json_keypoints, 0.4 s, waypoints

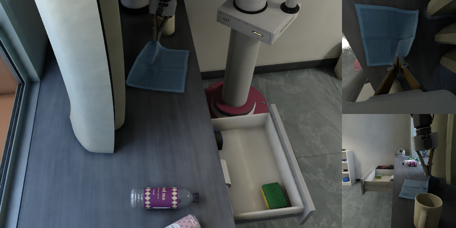R 559 -141 266, 19 -12 -97, 66 -72 22, 2. Camera 1349 604 1179, -45 -39 -80, -62 78 -3
{"arm": {"points": [536.1, -126.5, 383.2, 552.0, -133.1, 264.0, 566.5, -148.9, 268.8]}}

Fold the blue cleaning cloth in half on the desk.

{"arm": {"points": [488.6, -96.4, 357.8, 508.2, -107.7, 239.6, 523.3, -119.8, 244.9]}}
